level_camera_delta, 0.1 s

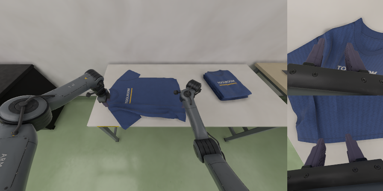R 310 654 389, 2 100 0, -3 0 100, 46. L -287 653 399, 2 100 1, -1 -1 100, 46. Base. Head 0 54. Camera 1531, 0 81 58, 100 0 0

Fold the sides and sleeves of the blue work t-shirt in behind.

R504499503500503502500 L500500499500501502500 B500500500
